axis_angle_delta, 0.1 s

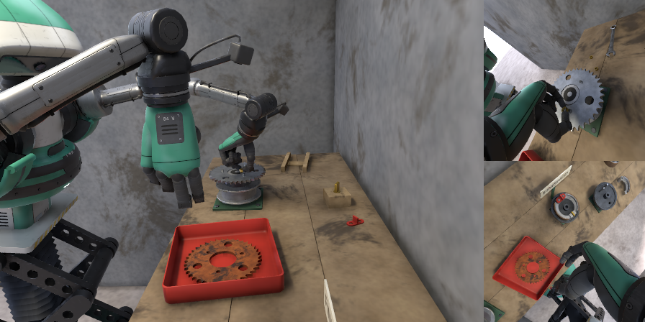R 449 -311 1059, 0 65 -76, -1 -76 -65, 39, tips 16 19 124, 24 74 125, 6 73 125, -10 40 66, -22 39 60. L 550 67 922, 1 0 -100, 63 -77 0, 2, tips 17 -34 106, 19 -58 108, 6 -44 64, -10 -42 58, -22 -41 52. Base. Camera 496 -802 1249, 6 95 -32, 99 -9 -7

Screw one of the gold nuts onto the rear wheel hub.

right gripper: 3.9; thumb: 0.0 0.0 0.0; index: 0.0 0.0 0.0; middle: 0.0 0.0 0.0; ring: 0.0 0.0 -0.1; little: 0.1 0.0 0.0
left position: 0.3 0.2 -0.4; gripper: 0.0; thumb: 0.0 -0.3 -0.1; index: 0.1 0.5 -0.2; middle: 0.0 0.0 0.0; ring: 0.0 0.1 0.0; little: 0.1 0.1 0.1
base: 0.0 0.0 0.0
